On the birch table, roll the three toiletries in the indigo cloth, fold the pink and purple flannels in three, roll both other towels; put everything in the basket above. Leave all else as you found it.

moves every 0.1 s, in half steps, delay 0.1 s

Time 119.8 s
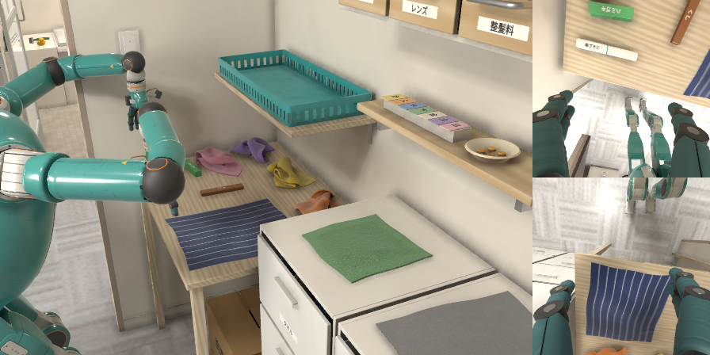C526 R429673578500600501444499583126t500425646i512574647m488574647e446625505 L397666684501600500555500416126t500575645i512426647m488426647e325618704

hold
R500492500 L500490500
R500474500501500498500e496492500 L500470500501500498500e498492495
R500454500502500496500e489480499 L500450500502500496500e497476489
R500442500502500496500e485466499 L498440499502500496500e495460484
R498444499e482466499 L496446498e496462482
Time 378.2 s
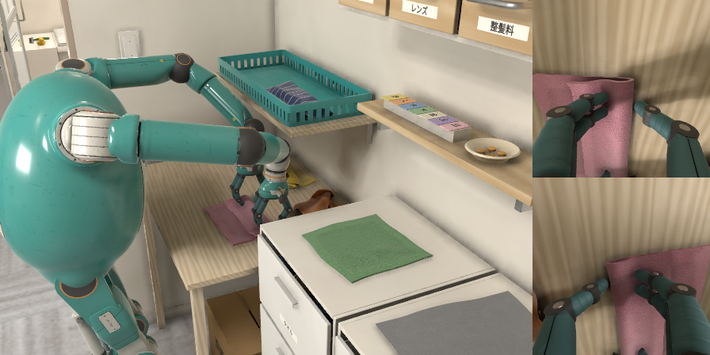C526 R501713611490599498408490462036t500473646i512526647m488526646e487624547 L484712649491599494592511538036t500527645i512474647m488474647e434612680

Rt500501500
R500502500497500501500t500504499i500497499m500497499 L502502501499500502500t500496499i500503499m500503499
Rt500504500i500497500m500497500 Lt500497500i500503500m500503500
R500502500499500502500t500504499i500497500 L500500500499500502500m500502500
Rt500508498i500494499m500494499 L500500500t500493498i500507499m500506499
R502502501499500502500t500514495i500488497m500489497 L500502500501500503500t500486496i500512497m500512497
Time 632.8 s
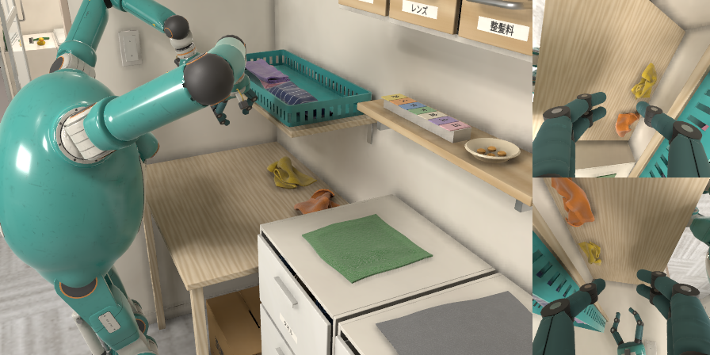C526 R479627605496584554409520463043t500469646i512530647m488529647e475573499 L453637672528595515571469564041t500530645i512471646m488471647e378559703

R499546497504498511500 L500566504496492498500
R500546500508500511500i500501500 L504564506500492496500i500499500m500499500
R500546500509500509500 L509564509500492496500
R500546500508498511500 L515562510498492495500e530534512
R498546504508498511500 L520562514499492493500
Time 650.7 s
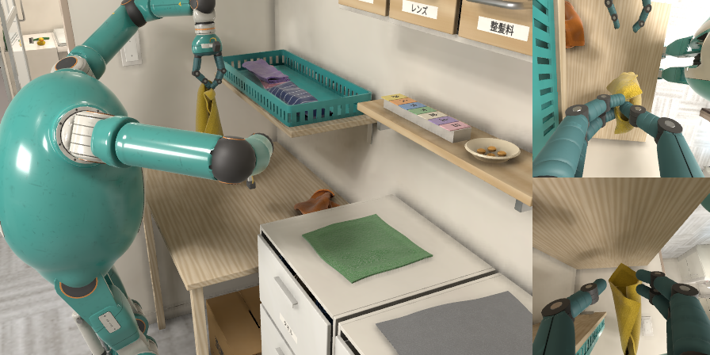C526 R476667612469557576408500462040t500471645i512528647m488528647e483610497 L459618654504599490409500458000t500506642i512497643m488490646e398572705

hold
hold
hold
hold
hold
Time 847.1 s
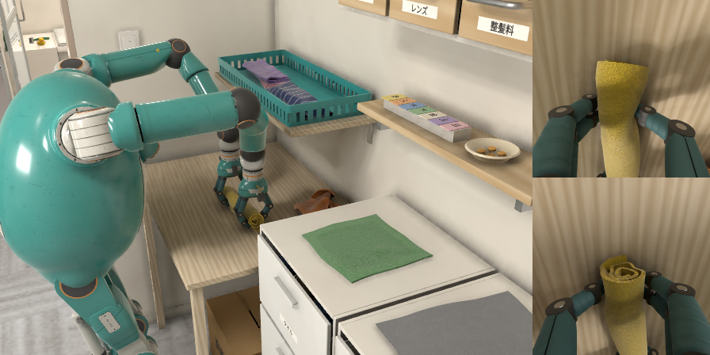C526 R488713617498600503408499462035t500473645i512526646m488525647e485605559 L471713650501600497592500538018t500516642i512481645m488481645e430602686

Rt500498500 Lt500501502i500501501m500501501
Lt500502502i500500501m500500501
Rt500504500i500498500m500497500
Rt500506499i500495499m500495499 Lt500502500i500499500m500499500
Rt500512497i500490498m500490498 Lt500504501i500497501m500498501
Rt500517494i500486496m500487496 Lt500505501i500496501m500497501
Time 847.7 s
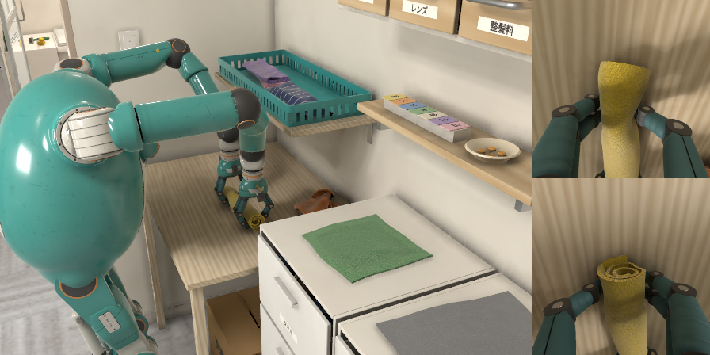C526 R488713617498600503408499462033t500475645i512524646m488524646e485605559 L471713650501600497592500538022t500519644i512481646m488480646e430602686

Rt500512497i500490498m500490498 Lt500505501m500497501
Rt500505499i500494499m500495499
Rt500499502i500499501m500499501 Lt500499500i500501500m500501500
Rt500497502i500501501m500501501 Lt500493499i500505499m500505499
Rt500495502i500504501m500503501 Lt500487496i500509497m500510497
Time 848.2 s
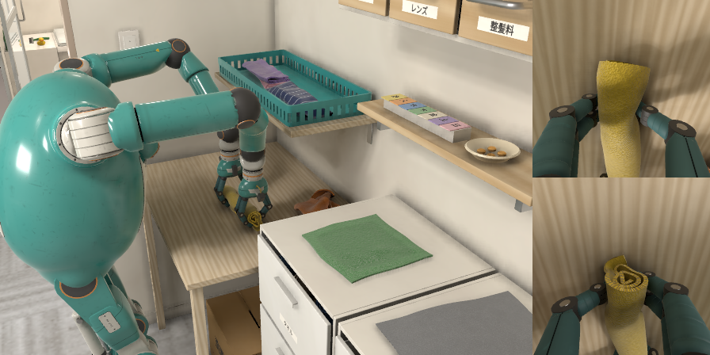C526 R488713617498600503408499462014t500485643i512516645m488516645e485605559 L471713650501600497592500538029t500524645i512478647m488478647e430602686

Rt500493502i500506501m500505501 Lt500484494i500512496m500513496
Ri500505501m500505501 Lt500490497i500508498m500509498
Rt500496501m500503501 Lt500497500i500504500m500504500
Rt500501501i500499501m500498501 Lt500499500i500502500m500501500
Rt500506498i500496499m500496499 Lt500499500i500502500m500501500
Rt500512496i500491497m500491497 Lt500500501i500501500
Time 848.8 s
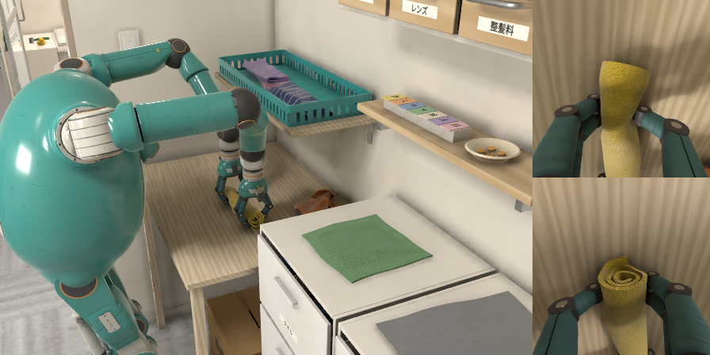C526 R488713617498600503408499462025t500478646i512521647m488521647e485605559 L471713650501600497592500538013t500515644i512484645m488485646e430602686

Rt500517494i500487496m500488496 Lt500501501m500501500
Rt500512496i500491497m500491497 Li500500501m500500501
Rt500506498i500494499m500495499
Rt500501500i500498500m500497500 L500500500499500502500
Rt500499501i500500501m500499501
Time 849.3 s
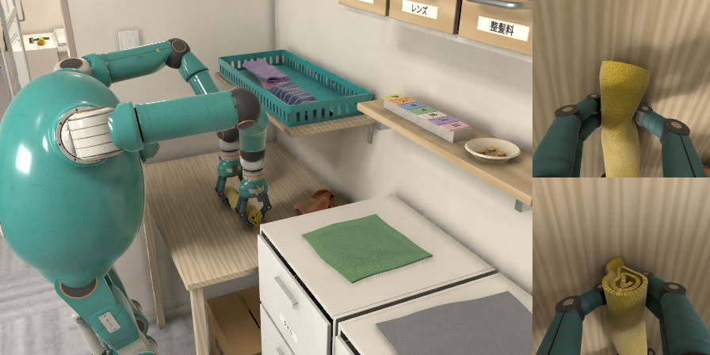C526 R488713617498600503408499462006t500490642i512512644m488514644e485605559 L471713650501600497592500538016t500517645i512483647m488483647e430602686

Rt500498502i500501501m500500501
hold
Rt500498501 Lt500500501
hold
Ri500501500m500500501 Lt500497499i500503499m500503499
Rt500499501i500501501m500501501
Rt500501500m500500501 Lt500492497i500506498m500506498
Rt500507498i500495499m500495498 Lt500488496i500510497m500510497
R500498500t500513494i500489496m500489496 Lt500485494i500512496m500512496
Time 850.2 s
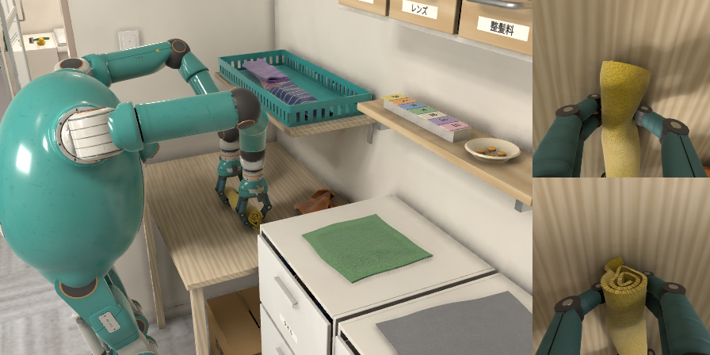C526 R488713617498600503408499462013t500485645i512515646m488515647e485605559 L471713650501600497592501538014t500516645i512485646m488485646e430602686

Rt500514494i500488496m500488496 Lm500511496
Rt500512495i500490496m500489496 Lt500487494i500511496m500511496
hold
R500498500501500498500t500511495 L500496500501500498500
R498492499502500496500i500491497 L500490500502500496500
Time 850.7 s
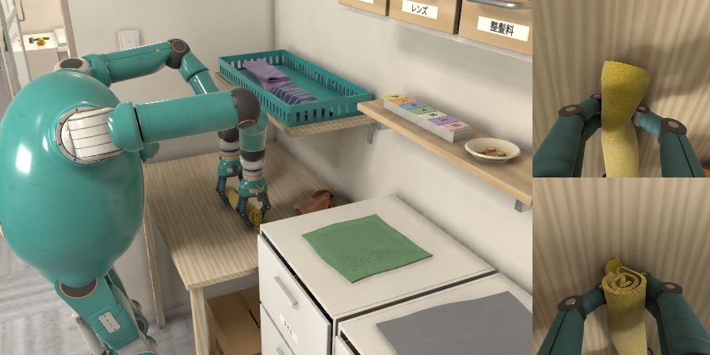C526 R488713617498600503408500462003t500490643i512510645m488512646e485605559 L471713650501600497592500538008t500512644i512488646m488488646e430602686

R496482498502500496500 L500482500502500496500
R495474497502500496500 L496474498502500496500
R493466497502500496500 L496466498502500496500
R491460496502500496500t500512495m500490496 L496460498500500496500e491460500
R489452495503500495500 L495452497501500494500e489452499
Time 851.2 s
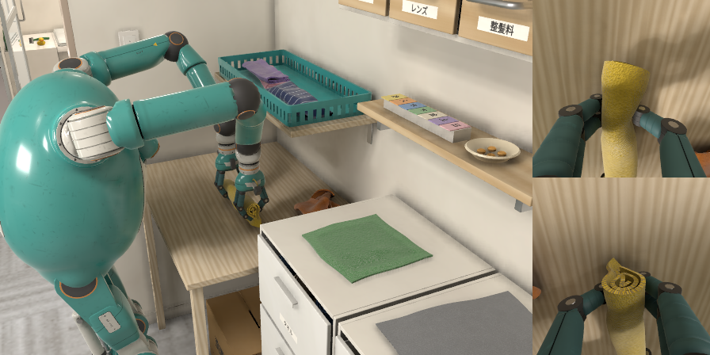C526 R486705616502600505408504462003t500490643i512510645m488511646e485597557 L471705650505600498592496538008t500512644i512488646m488488646e428594687

R486442491503500495500 L489442495503500495500e486448502
R483432490503500495500i500491496 L487432490503500495500
R482418487503500493500m500489496e485426475 L486418487503500493500
R483410485503500493500e481422471 L486410487503500493500
R484410486504500495500e481430465 L486408487503500495500
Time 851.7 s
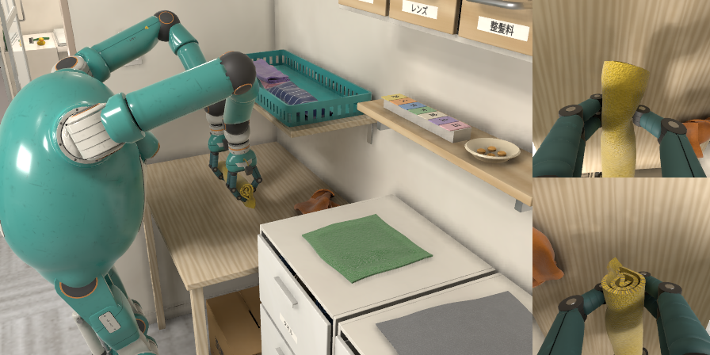C526 R482684613509599509408512462003t500490644i512510645m488511646e482578551 L468684647512599501592488538007t500513644i512488645m488488646e422576687

R487416490504500497500e484442464 L489416490504500495500
R494416493504500495500e480446462 L497416492504500495500
R499418493504500495500e480452462 L499418493503500495500
R498420495504498495500e480456462 L499420493503500495500
R496424494504498495500e482464463 L497424492504500495500
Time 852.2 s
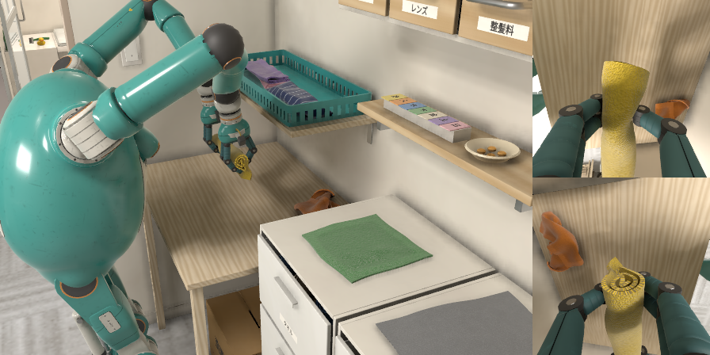C526 R480663611513598513409517463003t500490644i512510645m488511646e477565542 L466663645517599504591483538007t500513644i512488645m488488645e414565687

R501420494504500495500e479464461 L499420493504500495500
R499422493504500495500e478466463 L501420494504500495500
R500422496504500495500e477468465 L501422494504500495500
R500424496504500495500e481476466 L501426494504500495500
R503422495504500495500e478474463 L503422495504500495500
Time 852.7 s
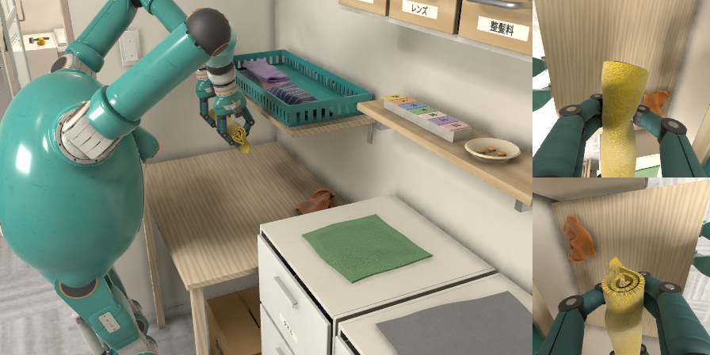C526 R480639609518597518410524463003t500490644i512509645m488511646e470554529 L466639643522597508590476537007t500513644i512489645m488488645e403553685

R504426495504500495500e476474471 L504424495505500494500
R508420497504500491500 L508420497504500491500
R512416499504500491500 L512416499504500491500
R519412502504500491500 L520414500505500489500
R525416503503500488500e479480488 L528416502505500489500
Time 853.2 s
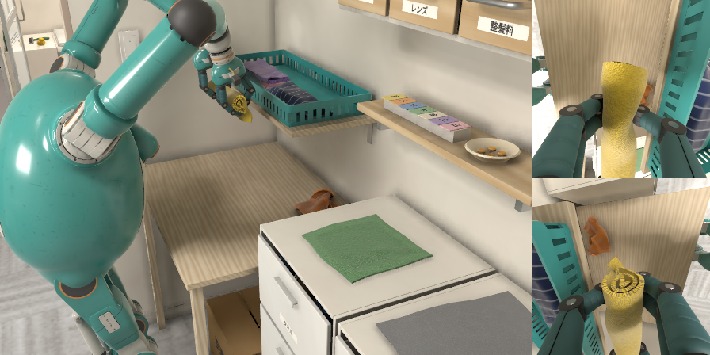C526 R483616609525594522412532464003t500490644i512509645m488511646e465549522 L469616643530595512588468535006t500512644i512489645m488489645e396546683

R531422506503500488500t500513494e481482493 L532422506503500488500
R534434507505500489500e487488498 L533434509503500488500
R537450511505500489500i500491497e495494502 L535450510504500491500
R543466512503500488500e500498509 L543466512505500489500
R552480516502500490500e505502513 L552480516505500489500
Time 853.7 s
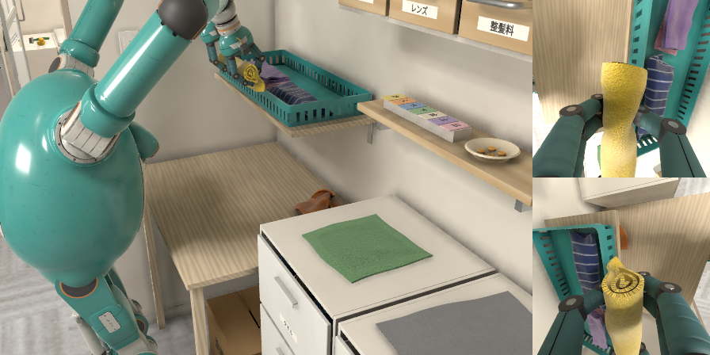C526 R493600611535590526416542466003t500490644i512509645m488511645e462546522 L479600645539591516584458534006t500512644i512489645m488489645e396544680

R562488523505500489500e511506519 L562488523505500489500
R573490528505500489500t500513494e515510525 L571490527505500489500
R581490530503500488500t500512495i500492497m500491497e518516533 L580490531503498488500e536512484
R587492532503500488500e520520538 L588494533503500488500e542516482
R588492535506500487500e519520540 L588494533506500487500
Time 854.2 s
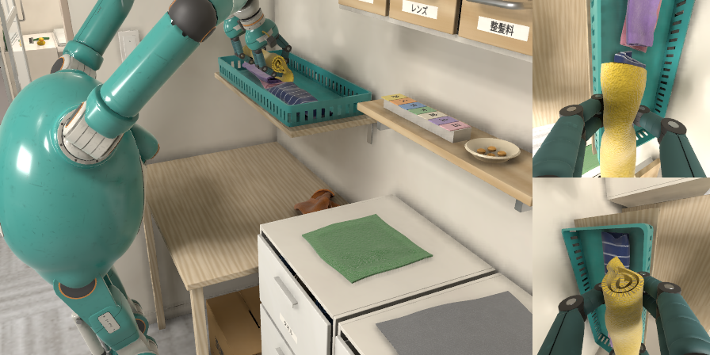C526 R511597618542586528420550467003t500489645i512509645m488510646e465548528 L497597652546587519580450533006t500512644i512489645m488489645e403546677

R586496534506500487500t500511495i500493497e519522544 L586498534506500487500
R586504534504500491500t500510495m500492497e522530548 L585504536504500491500
R588516535500500496500t500509496i500494498m500493498e525540563 L587516537
R589520536i500495498m500494498 L589522536
R587520537 L589522536
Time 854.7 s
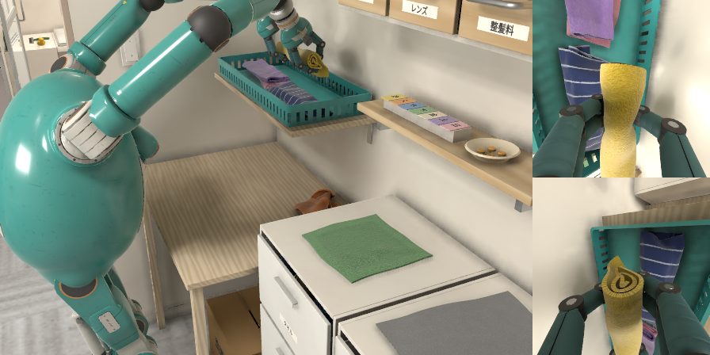C526 R536598628548582531424556468004t500489645i512509645m488510646e471557543 L522598662552583522577444531006t500512644i512490645m488490645e418555671

R576524532499502497500t500508497 L576522532
R558520523i500495499m500495498 L557520525
R535510514i500496499 L534512516
R515504505t500507497 L514504507
hold
